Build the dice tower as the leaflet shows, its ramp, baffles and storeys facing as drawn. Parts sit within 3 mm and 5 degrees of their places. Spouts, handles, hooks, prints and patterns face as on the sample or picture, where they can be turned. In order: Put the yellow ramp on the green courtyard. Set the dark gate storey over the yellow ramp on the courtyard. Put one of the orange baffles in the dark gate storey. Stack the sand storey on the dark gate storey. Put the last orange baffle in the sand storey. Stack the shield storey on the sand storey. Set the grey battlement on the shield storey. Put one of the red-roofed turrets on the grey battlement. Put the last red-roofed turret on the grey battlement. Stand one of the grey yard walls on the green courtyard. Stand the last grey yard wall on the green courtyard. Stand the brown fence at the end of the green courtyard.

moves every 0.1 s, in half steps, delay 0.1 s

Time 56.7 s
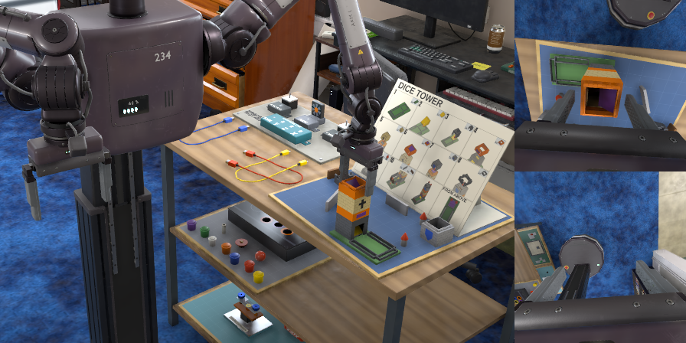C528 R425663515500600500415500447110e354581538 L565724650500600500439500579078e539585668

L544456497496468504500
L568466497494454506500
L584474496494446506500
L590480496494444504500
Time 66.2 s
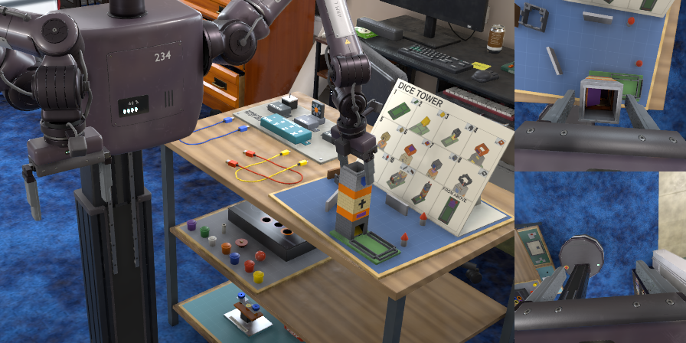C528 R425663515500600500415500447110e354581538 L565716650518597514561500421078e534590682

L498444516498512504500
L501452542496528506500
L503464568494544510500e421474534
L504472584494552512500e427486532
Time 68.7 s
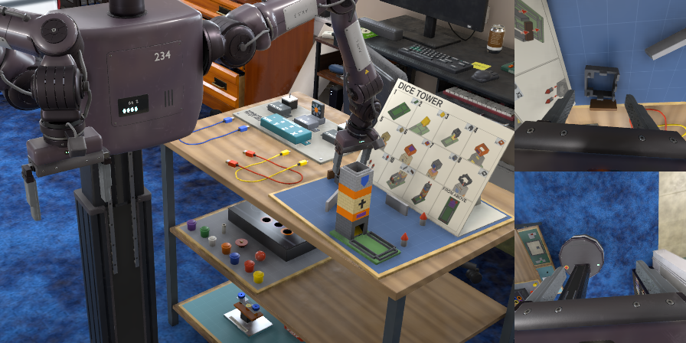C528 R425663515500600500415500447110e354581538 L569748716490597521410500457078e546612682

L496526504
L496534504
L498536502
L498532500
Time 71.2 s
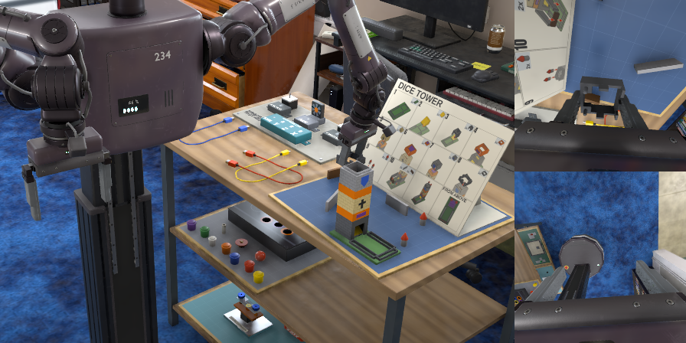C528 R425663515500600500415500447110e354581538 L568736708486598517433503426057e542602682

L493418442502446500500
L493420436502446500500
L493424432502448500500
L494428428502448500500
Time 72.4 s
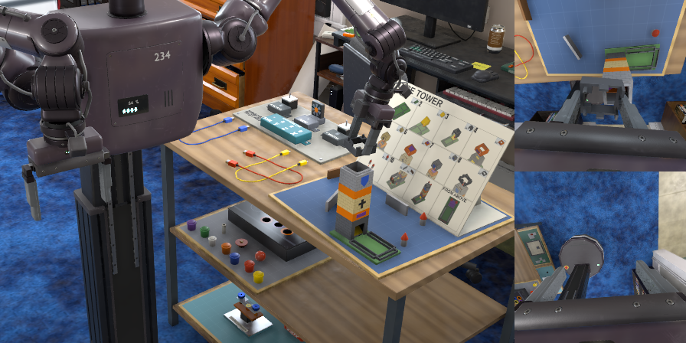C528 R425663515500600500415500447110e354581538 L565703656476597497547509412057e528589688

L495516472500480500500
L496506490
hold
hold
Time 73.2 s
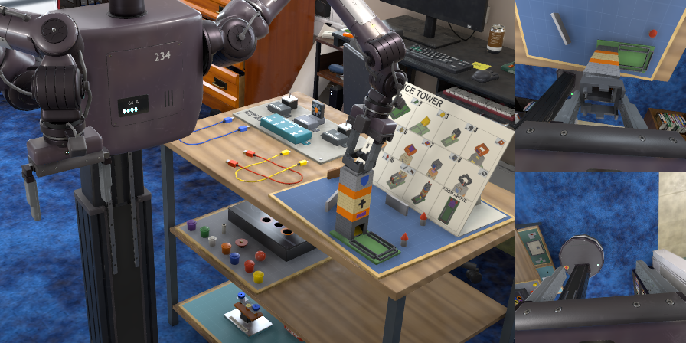C528 R425663515500600500415500447110e354581538 L564708648477597494561510421057e531595689

L494504504
L492502508
L494502506500500498500
L496502502498500496500
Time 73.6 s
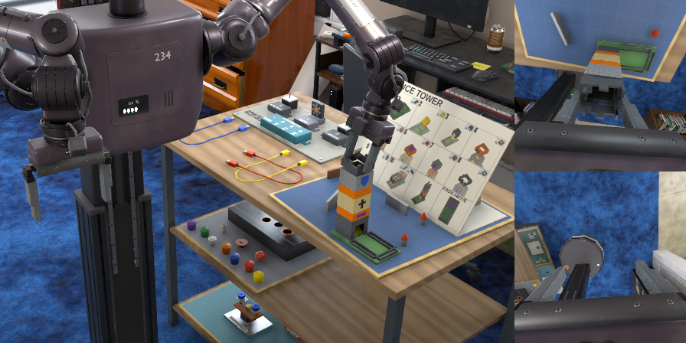C528 R425663515500600500415500447110e354581538 L564710649477597494561510421057e531595689

L498502502494500496500
L498504502490500494500
L498504500490500492500
L498504498494498494500
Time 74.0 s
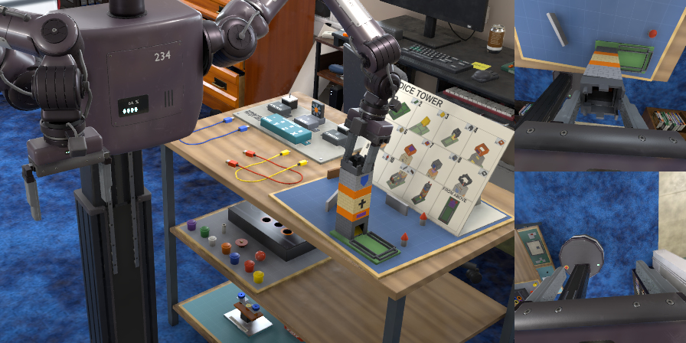C528 R425663515500600500415500447110e354581538 L564711649479597491561506421057e529594690

hold
L498502500500500498500
hold
hold
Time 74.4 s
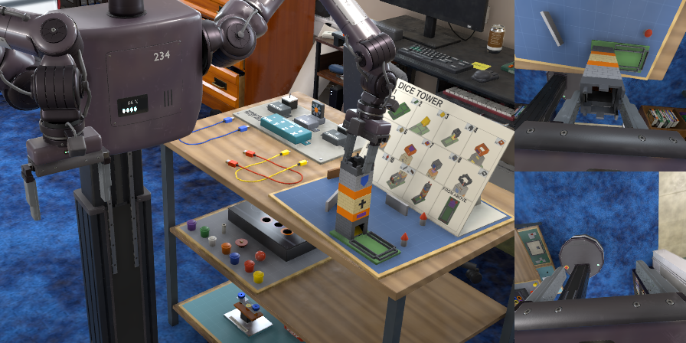C528 R425663515500600500415500447110e354581538 L564711649483598487562500421057e528594692

L498502500500500500513
hold
hold
hold
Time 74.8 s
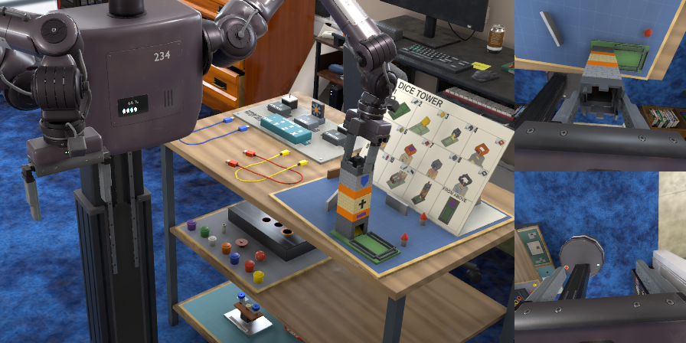C528 R425663515500600500415500447110e354581538 L564711649482598487562500421067e528594691

L496494502
L496476502
L498458502
L498448500
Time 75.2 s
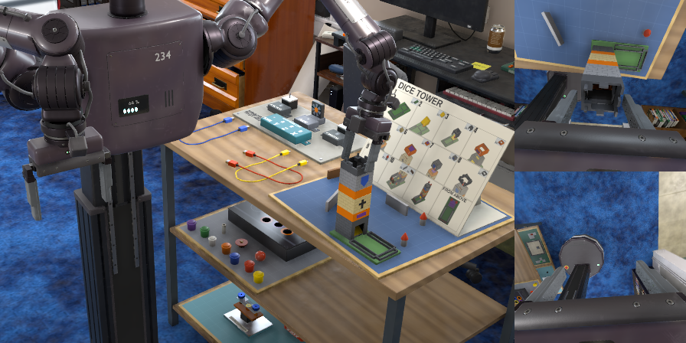C528 R425663515500600500415500447110e354581538 L564708649483598487562500421070e527593692

L506446498500502498500
L532458491504504494500
L558472483508506492500
L579482476508508488500
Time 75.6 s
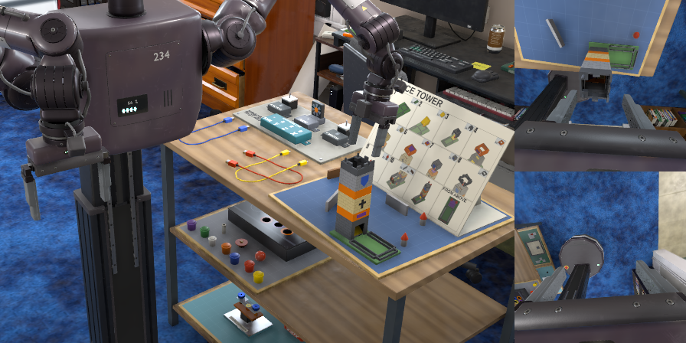C528 R425663515500600500415500447110e354581538 L569698647486598490560500420070e524589691

L587490474508508486500
L574506478508508488500
L556524483506506490500
L542554489506504490500
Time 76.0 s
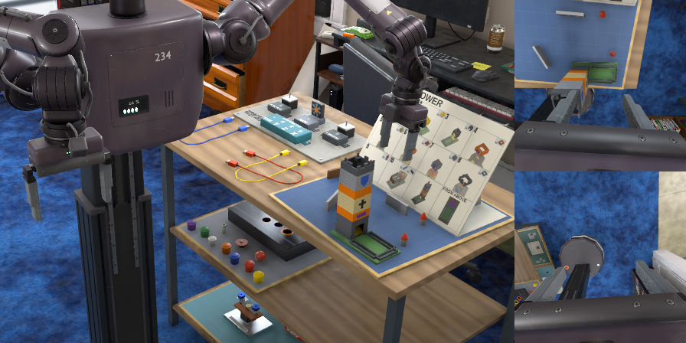C528 R425663515500600500415500447110e354581538 L585697642493600496555500417070e534592684

L532578491504504492500
L524594493502502494500
L518598494502502494500
L512598496
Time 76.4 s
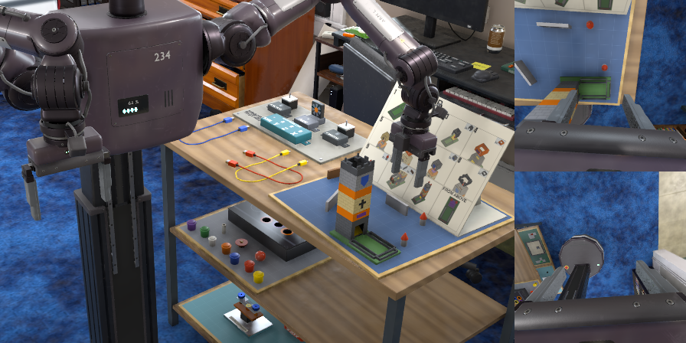C528 R425663515500600500415500447110e353581538 L593714640498600499553501415070e544604679

L508596496
L504590498500502498500
L502578500
L500560500
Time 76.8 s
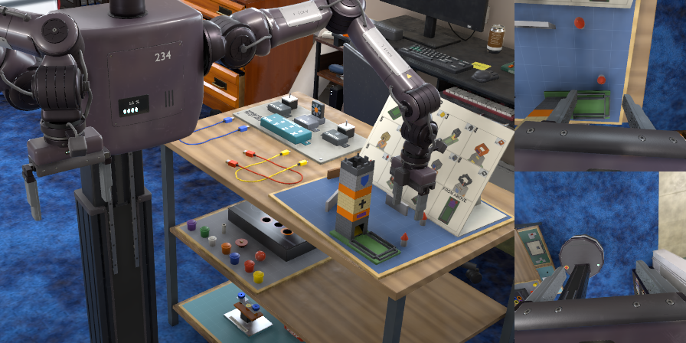C528 R425663515500600500415500447110e353581538 L596738639499600500552500414070e550622678

L498542500500500498500
L498520502
L496504502
hold
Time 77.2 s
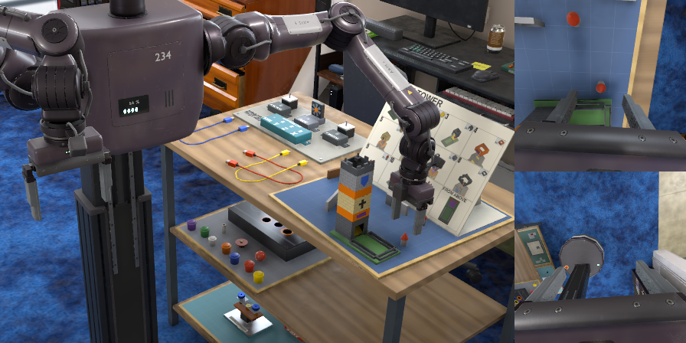C528 R425663515500600500415500447110e353581538 L597746639499600500552500414070e551632678

hold
hold
hold
L498514500500500498469
L498530498
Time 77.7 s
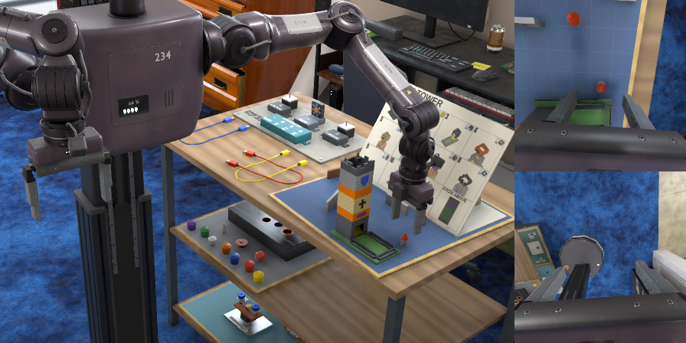C528 R425663515500600500415500447110e353581538 L597746639500600500552500414070e551632678

L496536498
L498538500
L498532500
L496524500
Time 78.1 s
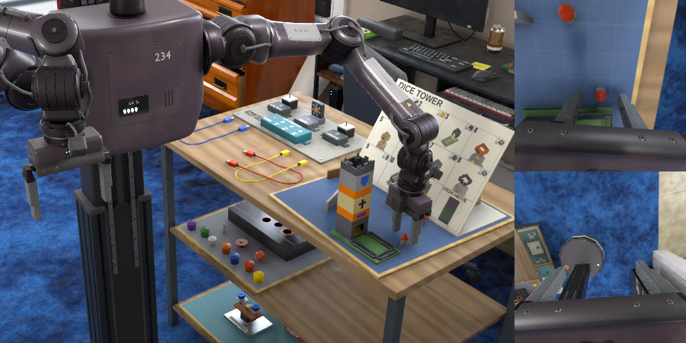C528 R425663515500600500415500447110e354581538 L597755639500600500552500414049e551640677

L496512500
hold
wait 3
L498498502500500500476
hold
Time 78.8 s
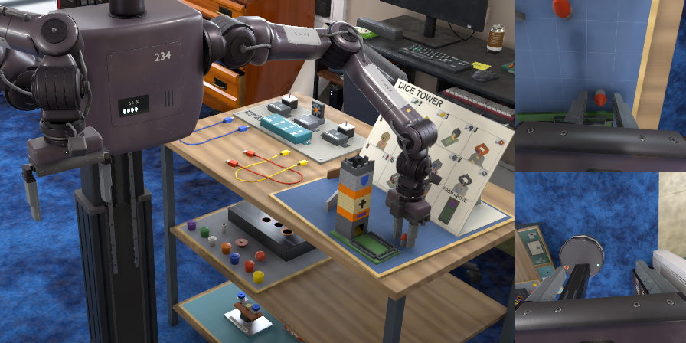C528 R425663515500600500415500447110e353581538 L596758638500600500552500414039e550643677

hold
hold
hold
hold
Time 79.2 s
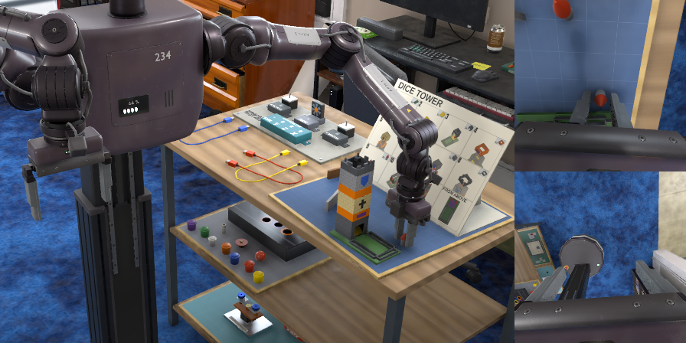C528 R425663515500600500415500447110e353581538 L597758638500600500552500414029e550644677

hold
hold
L496482502
L496456502500498500500
L494428502
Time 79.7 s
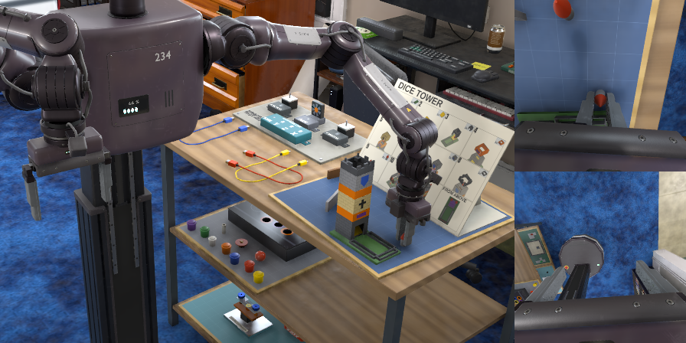C528 R425663515500600500415500447110e353581538 L596757638500600500552500414018e551642677

L488406504500496500500
L480394506
L474392507500496500500
L470392507500496502500
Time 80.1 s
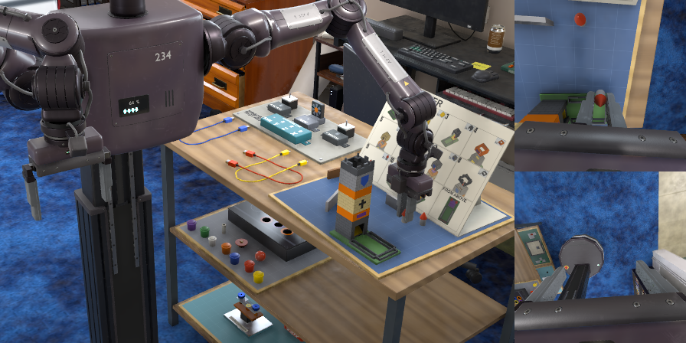C528 R425663515500600500415500447110e353581538 L595741639501600500554500416018e551620678

L466392509500496502500
L464394511500496500500
L462396513500496500500
L458400513500496502500
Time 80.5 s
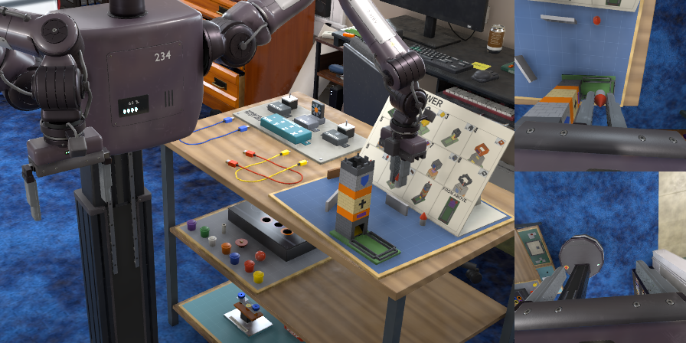C528 R425663515500600500415500447110e354581538 L588714641501600500557500418018e541597679

L456408511500496502500
L446434515
L432468519500498500500
L424498522500496500500e449498539
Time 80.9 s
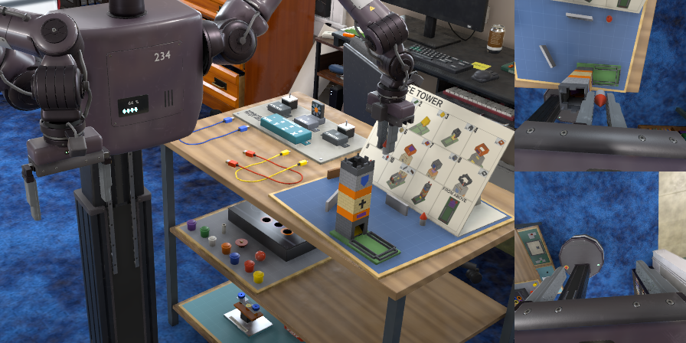C528 R425663515500600500415500447110e354581538 L578695644500600500559500419018e527584683

L417518524e457518549
L426526522500498502500e467528547
L446528517e483524532
L470520509500498500500e494512514
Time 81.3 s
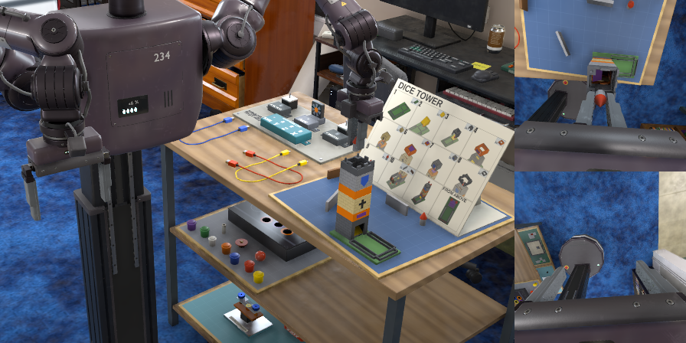C528 R425663515500600500415500447110e354581538 L561697649500600500561500421018e516586693

L488508502
hold
hold
hold
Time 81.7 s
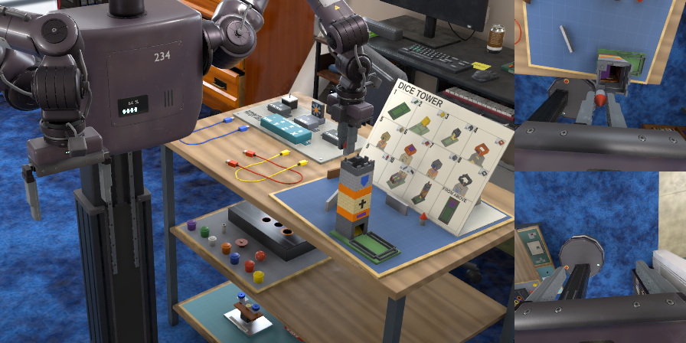C528 R425663515500600500415500447110e354581538 L557700650500600500562500421018e515588695

L498504504
L498510504
L498512502
L498510500
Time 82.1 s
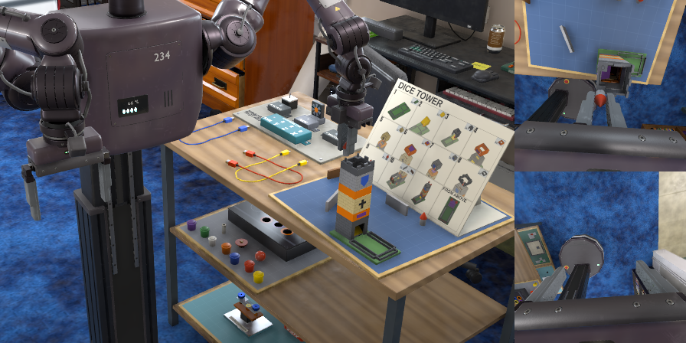C528 R425663515500600500415500447110e354581538 L557702650500600500562500421018e516588695

L498510500
L498510502
L498510502
L498508502
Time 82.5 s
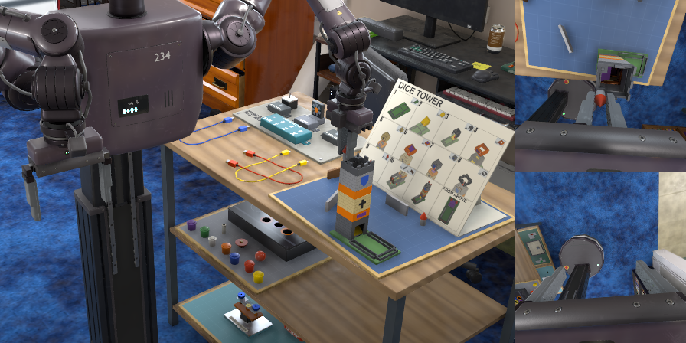C528 R425663515500600500415500447110e354581538 L557704650500600500562500421018e518589695

L496504502
hold
L498500500
hold
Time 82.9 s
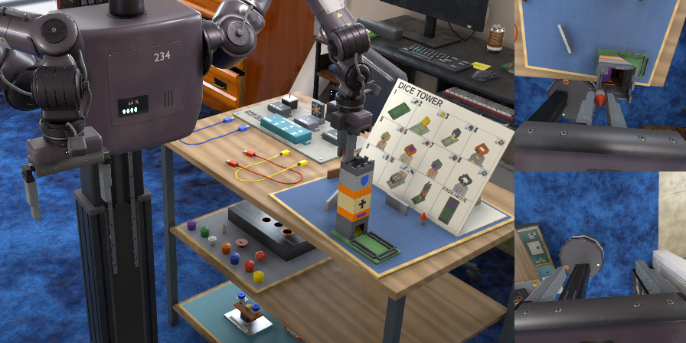C528 R425663515500600500415500447110e354581538 L557705650500600500562500421018e518589695

L498500500500500500522
hold
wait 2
L498500502
hold
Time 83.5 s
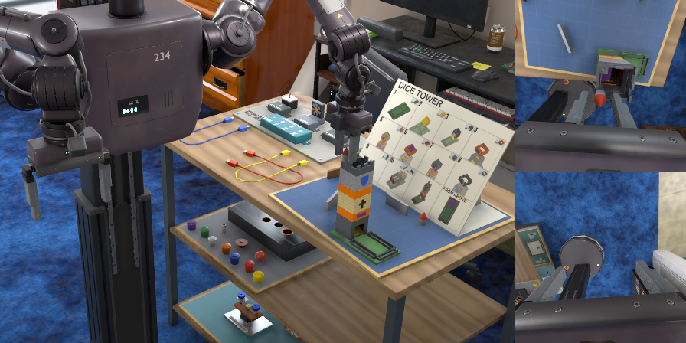C528 R425663515500600500415500447110e354581538 L557706650500600500562500421040e519589695

L498494502
L498476502
L500458502
L508450504e480498510
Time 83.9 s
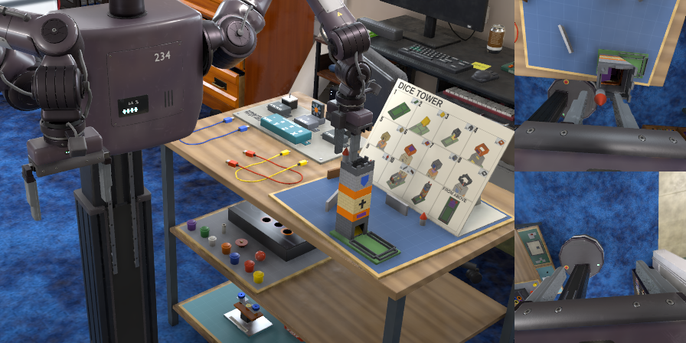C528 R425663515500600500415500447110e354581538 L557705650500600500562500421040e517589695

L524454507500502500500e490512516
L554464513e512512502
L578478522500504500500e532508487
L590502524
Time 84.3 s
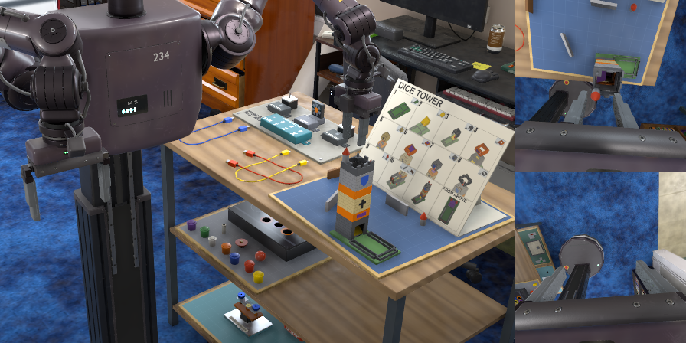C528 R425663515500600500415500447110e354581538 L561695651500600500561500421040e515589697

L590528524500504500500
L582550522500504500500e567526471
L576562522500504498500e567532469
L570570521500504498500
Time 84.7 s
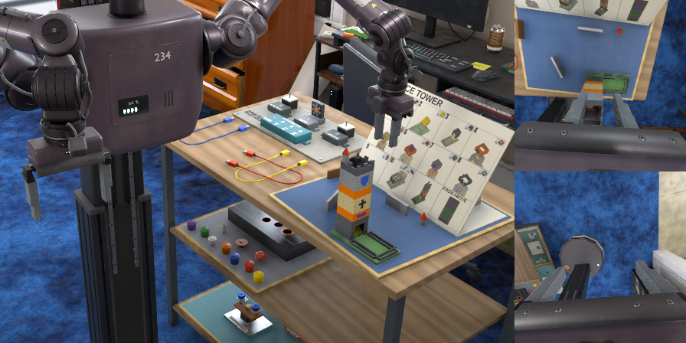C528 R425663515500600500415500447110e354581538 L584699656499600500558500419040e527593691

L564576519500504498500
L560580517500504498500
L560584515502504498500
L556586513502504498500
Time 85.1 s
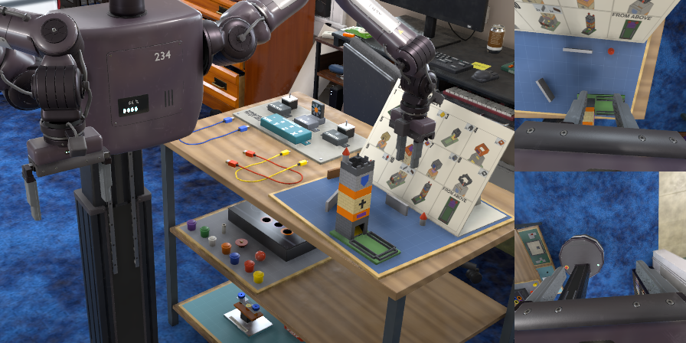C528 R425663515500600500415500447110e354581538 L599716661499600500556500417040e540605686

L548586513500504498500
L538584513500504498500
L530578509500504498500
L516564504
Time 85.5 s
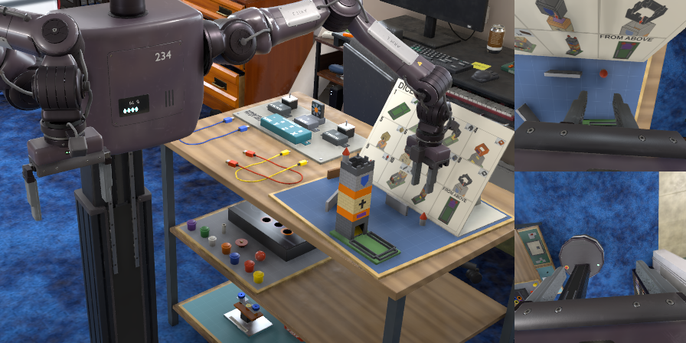C528 R425663515500600500415500447110e353581538 L609733663499600500554500416040e549624680

L506546502
L500522502
hold
hold
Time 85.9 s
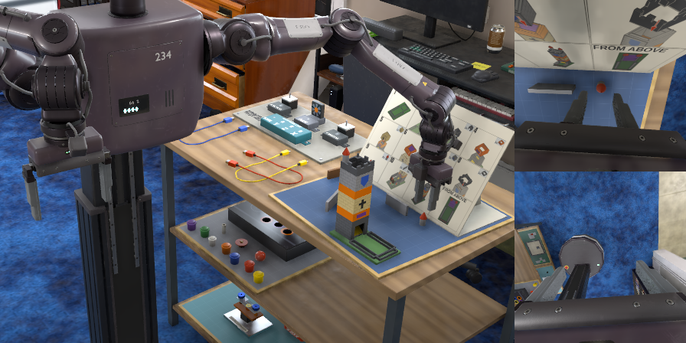C528 R425663515500600500415500447110e353581538 L613746664500600500552500415040e551635677

hold
hold
hold
L498514498
L496530498
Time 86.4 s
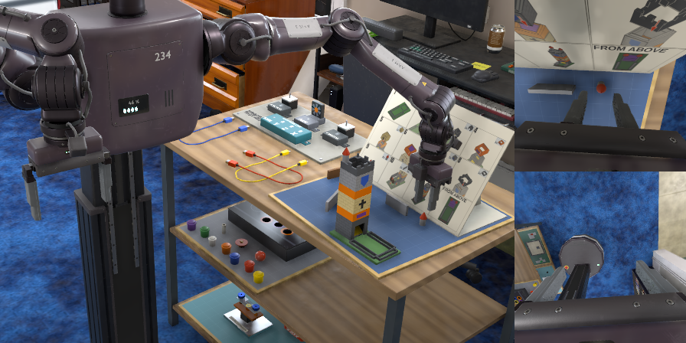C528 R425663515500600500415500447110e353581538 L613746664500600500552500415040e551635678

L496538498
L498538500500502500500
L496532500
L496524500
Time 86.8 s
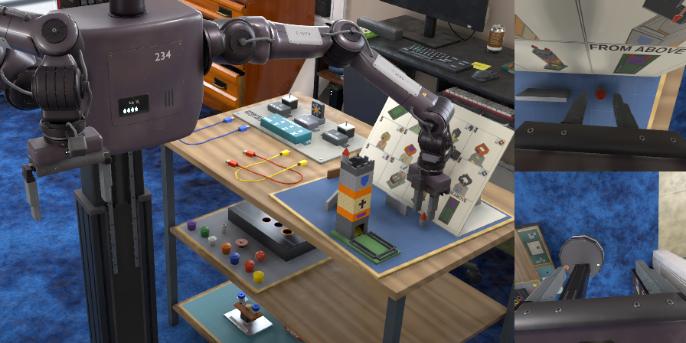C528 R425663515500600500415500447110e353581538 L613754664500600500552500415040e552643675

hold
L496500502
hold
L496498500
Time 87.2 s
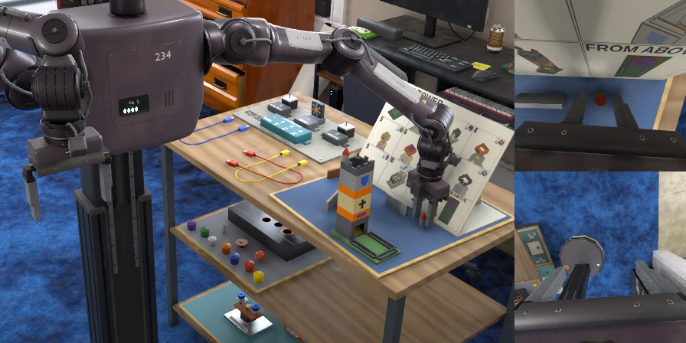C528 R425663515500600500415500447110e353581538 L613758664500600500552500414040e552646674

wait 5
L496496500500500500475
hold
hold
hold
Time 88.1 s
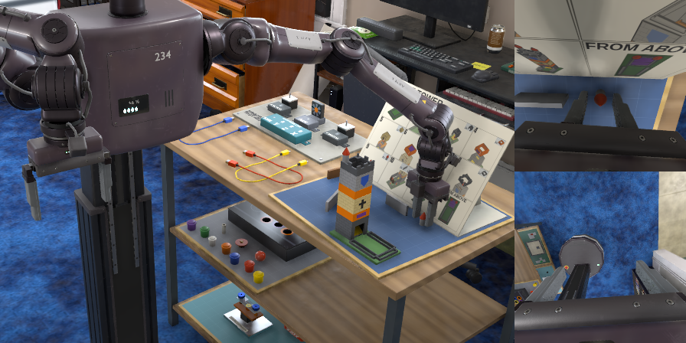C528 R425663515500600500415500447110e353581538 L613758663500600500552500414031e552646674

hold
hold
L496486502
L496464500500498500500
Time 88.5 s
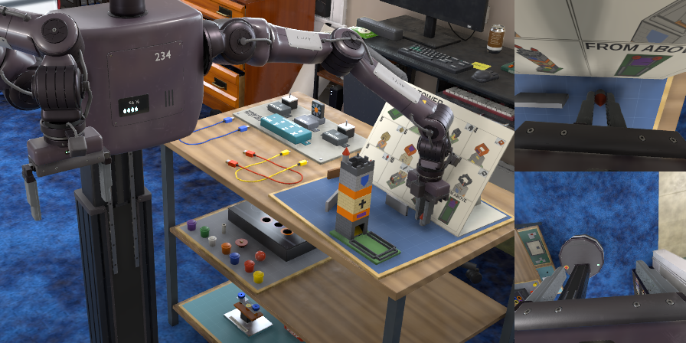C528 R425663515500600500415500447110e353581538 L613758663500600500552500414017e552646674

L490438500
L478418500500496498500
L466408497
L456406495500496500500
